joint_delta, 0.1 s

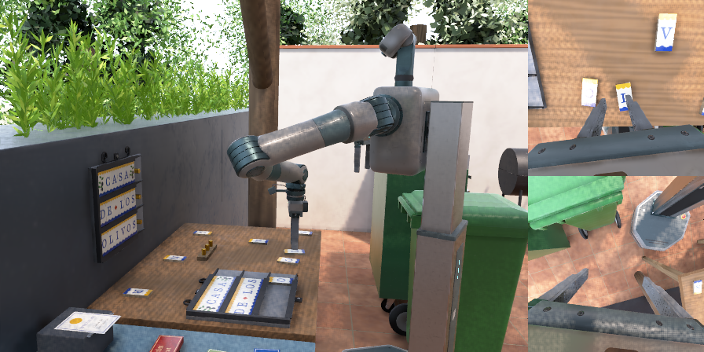R joints 90 88 -94 142 -93 87 -126, 346 -415 1036, 0 0 -100, 0 100 0, 128. L joints 67 57 -109 140 52 -77 -57, 332 259 846, -1 0 -100, 54 -84 0, 46. Torso joints 799. Base. Camera -401 1556 1367, 55 -82 -18, -83 -56 1

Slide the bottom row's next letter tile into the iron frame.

R500500500501500500500500 L495459509485504487527500 B500500500
